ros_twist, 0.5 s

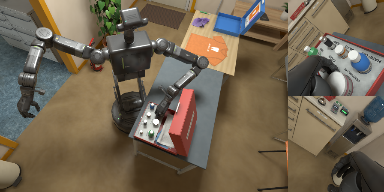R 273 -655 1062, 1 0 -100, 74 -67 0, 24, tips 15 27 124, 21 67 125, 4 66 125, -12 67 122, -28 69 109. L 361 144 809, 5 2 -100, -52 86 -1, 50, tips 15 -8 124, 24 -74 125, 7 -74 125, -10 -42 56, -22 -42 51. Base. Camera 844 -167 1949, -49 17 -85, 28 96 3

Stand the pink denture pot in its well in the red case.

right_twist: {linear: {x: -0.001, y: 0.000, z: 0.000}, angular: {x: 0.00, y: 0.00, z: 0.00}}
right_gripper: {position: 0.024}
right_thumb: {thumb_x: 0.000, thumb_y: 0.000, thumb_z: 0.000}
right_index: {index_x: 0.000, index_y: 0.000, index_z: 0.000}
right_middle: {middle_x: 0.000, middle_y: 0.000, middle_z: 0.000}
right_ring: {ring_x: 0.000, ring_y: 0.000, ring_z: 0.000}
right_little: {little_x: 0.000, little_y: 0.000, little_z: 0.000}
left_twist: {linear: {x: 0.002, y: 0.002, z: 0.001}, angular: {x: 0.00, y: 0.00, z: 0.00}}
left_gripper: {position: 0.056}
left_thumb: {thumb_x: -0.001, thumb_y: 0.045, thumb_z: 0.004}
left_index: {index_x: 0.001, index_y: -0.025, index_z: 0.005}
left_middle: {middle_x: 0.001, middle_y: -0.022, middle_z: 0.005}
left_ring: {ring_x: 0.000, ring_y: 0.000, ring_z: 0.000}
left_little: {little_x: 0.000, little_y: 0.000, little_z: 0.000}
cmd_vel: {linear: {x: 0.000, y: 0.000}, angular: {z: 0.000}}
